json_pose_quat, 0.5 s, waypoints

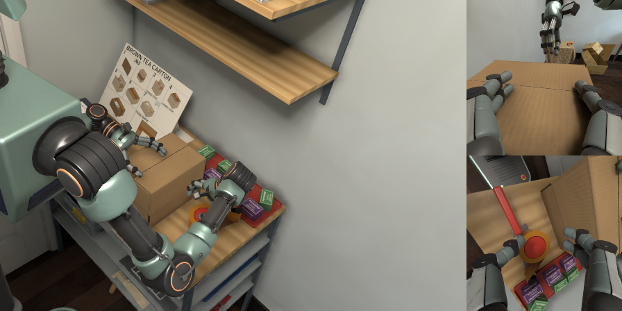R 448 -260 175, 2 51 -86, 40 78 47, 61, tips 0 -40 146, 12 38 147, -12 38 147. L 469 -51 203, 6 -96 -28, -100 -3 -9, 100, tips 0 59 146, 12 -58 146, -12 -58 146. Base. Camera -311 -688 1178, 68 31 -67, 53 -83 16
{"right": {"position": [0.448, -0.260, 0.175], "rotation": [0.045, -0.202, -0.943, -0.261], "gripper": 0.061, "thumb": [0.000, -0.040, 0.146], "index": [0.012, 0.038, 0.147], "middle": [-0.012, 0.038, 0.147]}, "left": {"position": [0.469, -0.051, 0.203], "rotation": [0.391, 0.555, -0.575, 0.457], "gripper": 0.100, "thumb": [0.000, 0.059, 0.146], "index": [0.012, -0.058, 0.146], "middle": [-0.012, -0.058, 0.146]}, "base": [0.000, 0.000, 0.000]}

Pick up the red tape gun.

{"right": {"position": [0.428, -0.278, 0.112], "rotation": [-0.013, -0.083, -0.985, -0.151], "gripper": 0.062, "index": [0.012, 0.039, 0.147], "middle": [-0.012, 0.039, 0.147]}, "left": {"position": [0.468, -0.050, 0.194], "rotation": [0.382, 0.555, -0.582, 0.456], "gripper": 0.099, "thumb": [0.000, 0.060, 0.145], "middle": [-0.012, -0.055, 0.147]}}
